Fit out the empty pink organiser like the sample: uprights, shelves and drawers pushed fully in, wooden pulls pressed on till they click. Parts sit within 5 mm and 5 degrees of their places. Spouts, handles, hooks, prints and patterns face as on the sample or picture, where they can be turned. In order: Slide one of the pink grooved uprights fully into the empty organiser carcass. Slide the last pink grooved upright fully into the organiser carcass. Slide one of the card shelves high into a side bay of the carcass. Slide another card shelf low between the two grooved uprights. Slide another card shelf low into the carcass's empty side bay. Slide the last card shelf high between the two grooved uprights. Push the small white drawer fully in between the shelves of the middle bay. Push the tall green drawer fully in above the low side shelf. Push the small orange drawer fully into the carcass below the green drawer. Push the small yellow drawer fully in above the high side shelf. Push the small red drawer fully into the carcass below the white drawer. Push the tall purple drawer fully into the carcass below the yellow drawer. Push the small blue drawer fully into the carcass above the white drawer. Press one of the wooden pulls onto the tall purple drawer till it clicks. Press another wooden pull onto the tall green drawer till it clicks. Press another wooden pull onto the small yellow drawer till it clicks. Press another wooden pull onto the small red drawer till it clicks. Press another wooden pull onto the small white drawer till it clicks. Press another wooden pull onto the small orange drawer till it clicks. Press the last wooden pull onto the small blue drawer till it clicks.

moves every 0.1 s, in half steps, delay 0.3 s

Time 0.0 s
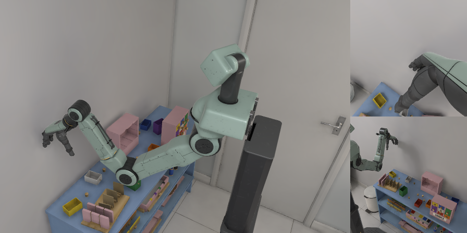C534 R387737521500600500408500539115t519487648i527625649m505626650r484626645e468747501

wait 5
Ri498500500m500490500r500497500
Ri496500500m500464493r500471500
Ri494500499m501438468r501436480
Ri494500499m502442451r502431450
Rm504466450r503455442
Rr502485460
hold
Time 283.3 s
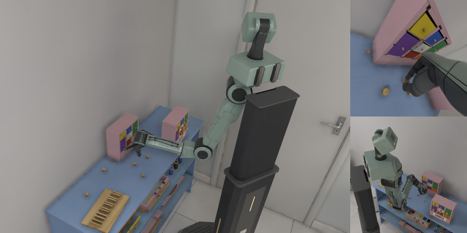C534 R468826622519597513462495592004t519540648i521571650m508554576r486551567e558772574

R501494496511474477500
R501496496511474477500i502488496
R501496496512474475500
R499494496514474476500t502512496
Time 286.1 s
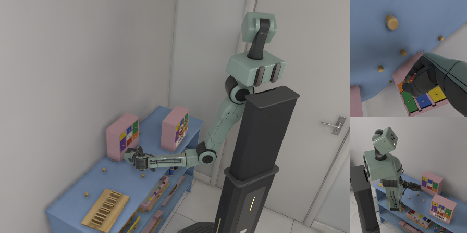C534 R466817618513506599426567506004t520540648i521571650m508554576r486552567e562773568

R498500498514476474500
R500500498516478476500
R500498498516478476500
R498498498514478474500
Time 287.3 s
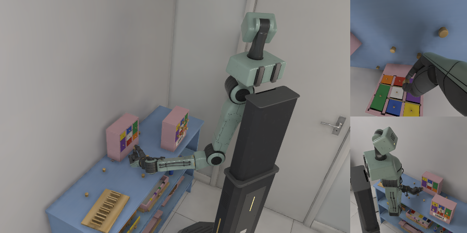C534 R463816617457483589475597507004t520540648i521571650m508554576r486552567e574775569

R496498501516478474500
R496496499516478474500
R496496501516478476500
R493496503516478476500
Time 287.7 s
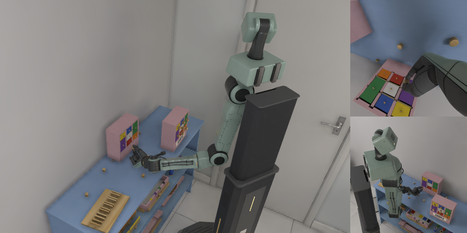C534 R461815616439483578492598516004t520540648i521571650m508554576r486552567e578775569

R493498503516478474500
R492496503516478474500
R487494504516478476500
R485494506516480476500
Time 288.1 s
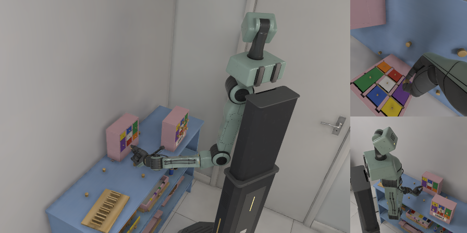C534 R459815616424488564508596527004t520540648i521571650m508554576r486552567e581776570

R483496508513484480500
R482496510508488487500
R489498506505492493500
R496498501
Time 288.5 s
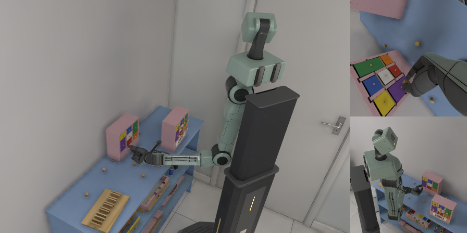C534 R456814616414497550520589540004t520540648i521571650m508554576r486552567e581776570

hold
R500500500
hold
hold
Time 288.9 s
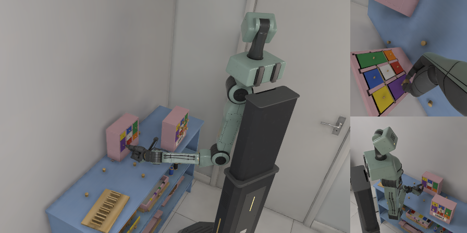C534 R454814617411500546522587544004t520540648i521571650m508554576r486552567e580776570

hold
R500500502
R495500503
R491500505
R489500506
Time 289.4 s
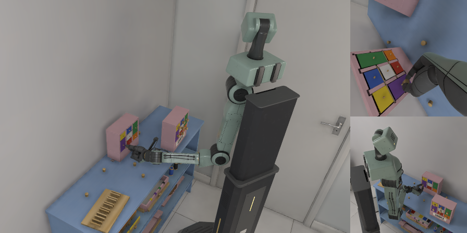C534 R454814617411500546522587544004t520540648i521571650m508554576r486552567e580776570

R489500505
R492500503
R493500503498500498500
R493500503
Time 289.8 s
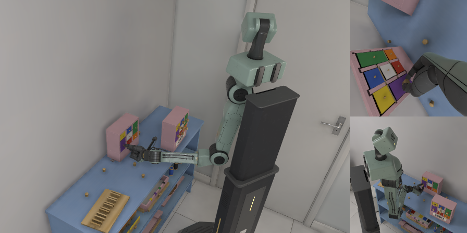C534 R451814619411499546522587544004t520540648i521571650m508554576r486552567e578775570

R493500503500500500500
R493502503
R493500503
R493500505
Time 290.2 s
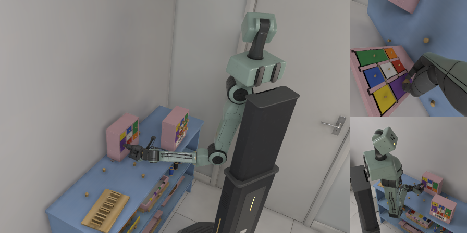C534 R450814619411500546523587544004t520539648i521571650m508554576r486552567e576775570

hold
R500500500
hold
hold
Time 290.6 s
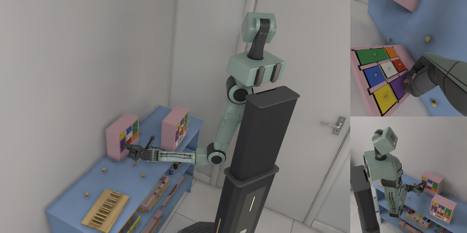C534 R449814620411500546523587544004t520539648i521571649m508554576r486552567e575775571

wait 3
Ri502488496
Rt501507498i501494498
R498500502t500499500i500501500
hold
Ri500501500
Rt500499500
R500500500i499502500
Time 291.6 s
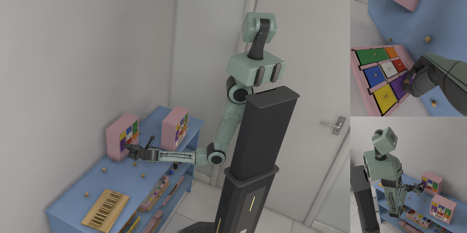C534 R449814620411500546523587544007t520537648i521572650m508554576r486552567e575775571

R505500497t500495500i499506500m500500501r500499501
R513500492t500491500i498509500m500498505r500498506
R528500486t500494500i499507500m500496507
R539500481500502502500m500500506r500499507
R539502481494510511500i500502500m500500504r500499507
R532502486489518521500m500500503r500499506
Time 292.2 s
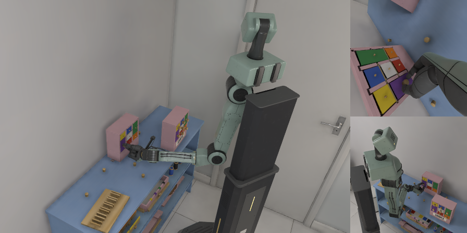C534 R452814618411500546523587544017t520530648i520581650m508552581r486550572e578775570

R522502491486522526500m500500503
R515504496484522526500m500500503
R510502499484522524500m500500503
R510500501484524524500m500500503
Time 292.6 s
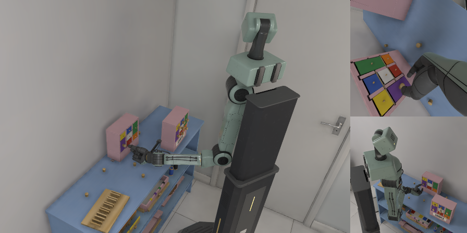C534 R459814616416494554517591537018t520530648i520583650m508551585r486548579e583776570

R508500499484524526500
R506500499486522526500m500501502
R506500501486522524500
R506500503484522526500
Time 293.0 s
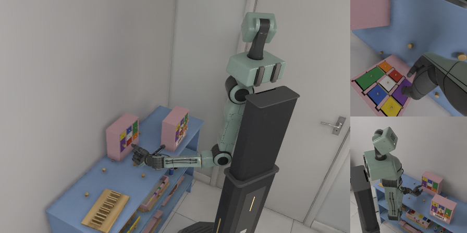C534 R462814616429486570504597523018t520530648i520583650m508551588r486548579e581776570

R506500503484524526500
R504500503486524524500
R502500502486522524500
R504500503484522524500
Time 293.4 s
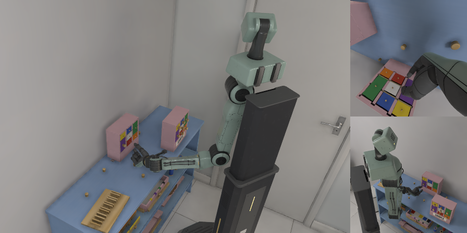C534 R464814617446482582487598513019t520530648i520583650m508552590r486548579e578775569

R504500503484524526500
R504500503486524526500
R504500503486522524500
R502498502486524524500
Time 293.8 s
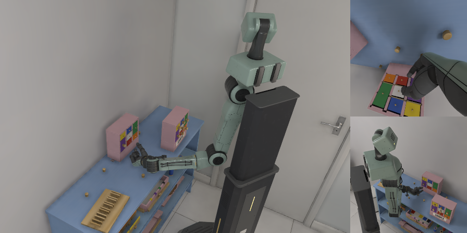C534 R466814618465483592470595506019t520530648i520583650m508552590r486548579e573775569

R502498502486524526500
R502500502486524524500
R503500505486524524500
R501498504486524526500
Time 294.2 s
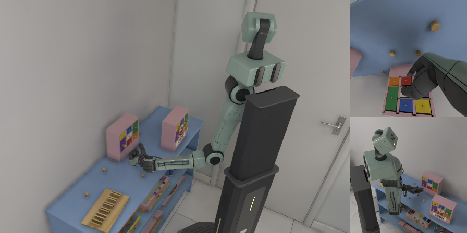C534 R467814619486488598453588504019t520530648i520583650m508552590r486548579e569774568

R503498505486524524500
R501498504486522524500
R501500504486524524500
R503500507486524524500
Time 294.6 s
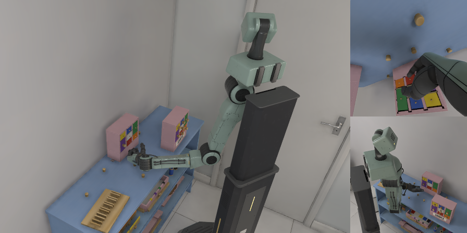C534 R469814619505498600437578505019t520530648i520583650m508552590r486548579e564773568

R503498507488524525500
R501498504488524527500
R501500504488524527500
R503500507488524525500
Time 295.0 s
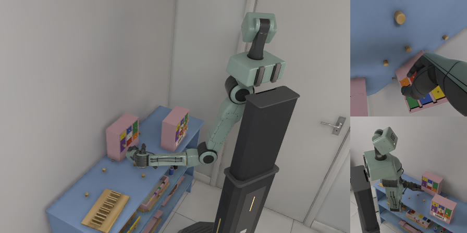C534 R470815621523510597425565511019t520530648i520583650m508552590r486548579e561773568

R503498507486526524500
R501498504486526524500
R503500505488524525500
R503502507488524525500
